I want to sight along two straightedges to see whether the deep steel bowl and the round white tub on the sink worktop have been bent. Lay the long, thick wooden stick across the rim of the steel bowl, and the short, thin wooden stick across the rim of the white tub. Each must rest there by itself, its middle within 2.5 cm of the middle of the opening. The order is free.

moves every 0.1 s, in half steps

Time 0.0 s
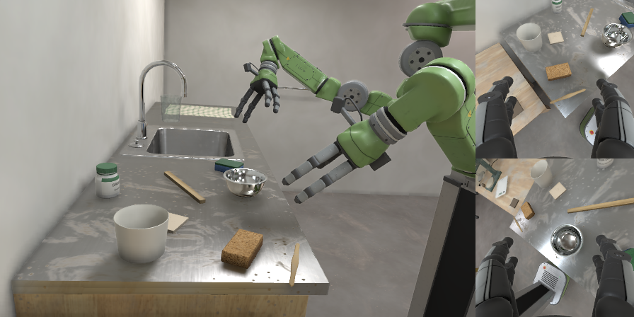C517 R516550534479576439441540570126t518426647i518574647m482574647r482426647e596533548 L537557409444574536558504582126t518574647i518426647m482426647r482574647e632547420

R502498500 L502498500
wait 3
R504498498
hold
L504500498
hold
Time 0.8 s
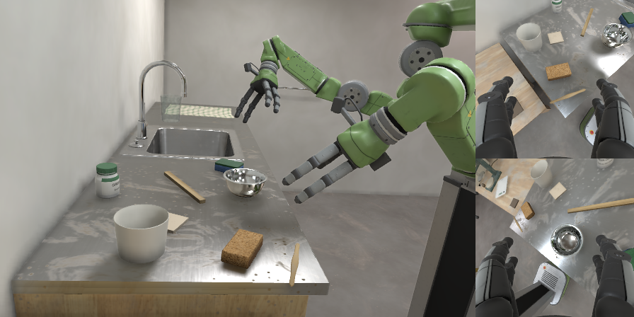C517 R516550534479576439441540570126t518426647i518574647m482574647r482426647e596533548 L537557408444574536558504582126t518574647i518426647m482426647r482574647e632547420

hold
L502498500
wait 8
R502498500 Lt500499500i500501500m500501500r500499500
R498498498502502500500t500506500i500494500m500494500r500506500 L504498502500496500500t500494500i500506500m500506500r500494500
R494498496504506498500t500512500i500489500m500489500r500511500 L504498504500494500500t500488500i500512500m500512500r500488500
R487498493506514496500t500511500i500489500m500489500r500511500 L504498506498488500500t500489500i500512500m500512500r500488500
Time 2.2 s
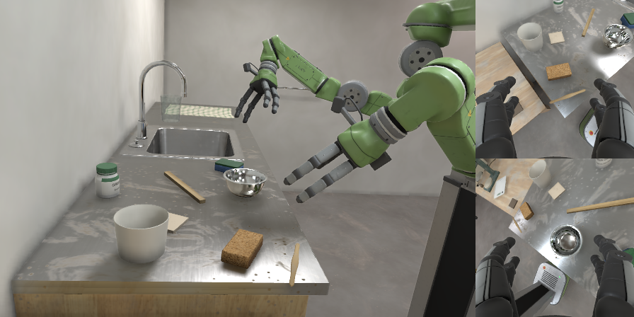C517 R516550534478577440443540572119t518432647i518568647m482568647r482432647e596533548 L537557409443574535556504583120t518568647i518432647m482432647r482568647e632547420

R481498490510520495500t500509499i500489499m500489499r500511499 L504498506496480500500t500491500i500511500m500511500r500489500
R473496486514526495500t500506500i500489500m500489500r500511500 L503498510496472500500t500494500i500511500m500511500r500489500
R467496483519530493500t500505500i500489500m500489500r500511500 L503498512496468500500t500495500i500511500m500511500r500489500
R459496481519534493500t500505500i500488500m500488500r500512500 L503496514496464502500t500495500i500511500m500511500r500489500
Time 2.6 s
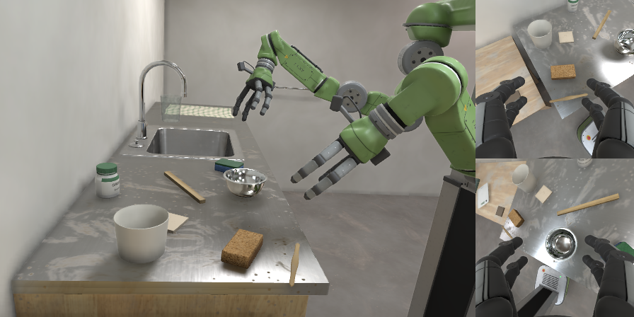C517 R510550532472583452458535584096t518442647i518554647m482554647r482446647e593533544 L537557411438575522540506591095t518557647i518446647m482446647r482554647e636550425

R454496478518536495500t500507500i500489498m500489498r500511498 L503496516498462504500t500493500i500511498m500511498r500489498
R448496476518538497500t500508500i500489494m500489494r500511494 L504496520498460504500t500492499i500511493m500511493r500489493
R446494474518538499500t500508500i500488488m500488488r500512488 L506494525498462504500t500492499i500512488m500512488r500488488
R446494472516538499500t500509499i500487486m500487486r500513486 L508492527498462506500t500491498i500513486m500513486r500488486
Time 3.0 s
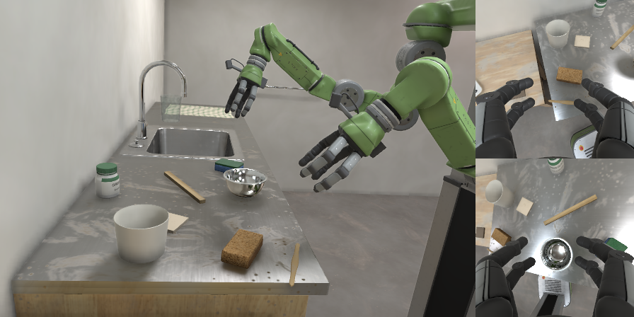C517 R498550528465589471483524595072t518451647i518539641m482539641r482461641e587532538 L538556414433574503514509599072t518548646i518461641m482461641r482539641e641553431

R446494472516538501500t500509494i500490489m500490489r500510489e461496463 L508494529497462508500t500491495i500510490m500510490r500490490e513506515
R446494472516540503500t500509491i500497494m500497494r500503494 L510494531497462510500t500491492i500504495m500504495r500496495
R446492474516538505500t500509488i500498498m500498498r500502498 L510494531497462512500t500490488i500502498m500502498r500497498
R446492474515538507500t500511490 L510492531497464512500t500489490i500501499m500501499
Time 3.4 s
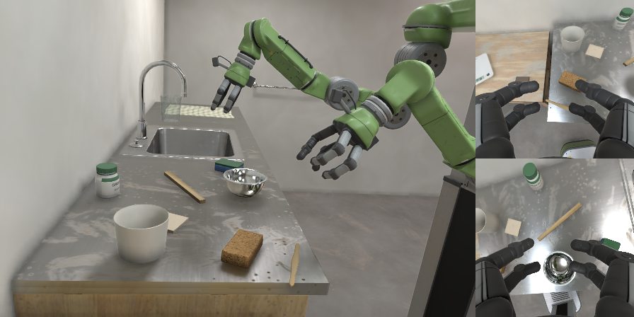C517 R487549523460591491509514599051t518463638i518530630m482530630r482470630e579529531 L539555420430570483486510598051t518536638i518470631m482470631r482530631e646555436

R448494474515538507500t500509498i500492498m500492498r500508498 L510494529497464512500t500492499i500508498m500508498r500492498
R452494474515538509500t500497504i500499500m500499500r500501500 L510494525497464514500t500505505i500501500m500501500r500499500
R458492477515538511500t500498500 L510494521497464516500t500503500
R465494481515538511500t500501495 L509494519499464518500t500499494r500503501
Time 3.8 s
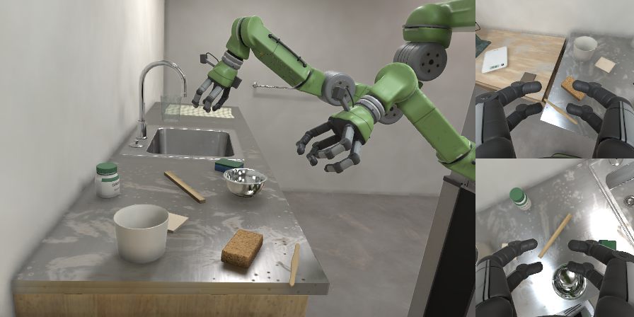C517 R476548518456589512535505594045t518466637i518527630m482527630r482473630e573525522 L540553425431562463460510591045t518534637i518473630m482473630r482527630e648557439

R471494484515536511500 L509494519499466518500t500495493
R477494486513530513500t500503497i500494498m500494498r500506498 L509496517497468518500t500497497i500505498m500505498r500495498
R483496489509524511500t500506498i500486495m500486495r500514495 L509496513497470518500t500494499i500512495m500512495r500488495
R489498493505516508500t500501500i500501501m500501501r500499501 L509494511497474518500t500499500i500499500m500499500r500501500
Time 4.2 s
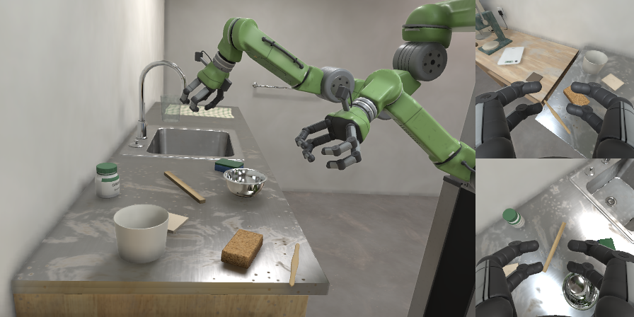C517 R470547516454584530554500584036t518472631i518523629m482523629r482477629e569522515 L542552427434553447439504579037t518529631i518476629m482476629r482524629e647559442

R494498498504510506500 L507496511499480514500i500495502m500495502
R498498498 L505498508499486510500
R502498498502502500500t500499500i500504501m500504501r500496501 L504498504500490506500
hold
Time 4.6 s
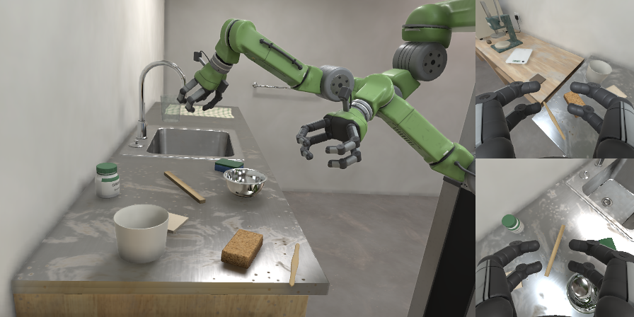C517 R469546515454582533558500581040t518472631i518528631m482528631r482472631e568521514 L542552429437547439431500572041t518529631i518472630m482472630r482528630e646559444

hold
R502498500 L504500500
hold
hold
R504504500e498496500 L502504500e496510502
